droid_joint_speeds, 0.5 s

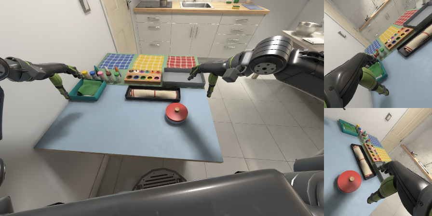R joints 94 76 -77 131 79 -61 32, 421 -216 217, 15 8 -98, 87 47 17, 95, tips 15 -8 124, 21 102 126, 4 102 125, -12 102 122, -27 98 105. L joints 43 53 -10 112 63 -88 10, 503 313 210, 16 -5 -99, -94 31 -17, 95, tips 15 8 124, 21 -102 125, 4 -101 126, -13 -102 122, -28 -101 104. Torso joints 338. Base. Camera 95 -10 519, 60 -9 -79, -14 -99 0

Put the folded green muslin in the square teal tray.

[0.01, 0.02, 0.01, 0.01, 0.02, -0.01, -0.01, 0.01, 0.000, 0.000, 0.000, 0.000, 0.000, 0.000, 0.000, 0.000, 0.000, 0.000, 0.000, 0.000, 0.000, 0.000, 0.000, -0.01, 0.01, 0.02, 0.02, 0.03, -0.01, 0.01, 0.02, 0.000, 0.000, 0.000, 0.000, 0.000, 0.000, 0.000, 0.000, 0.000, 0.000, 0.000, 0.000, 0.000, 0.000, 0.000, 0.000, 0.000, 0.000, 0.000]
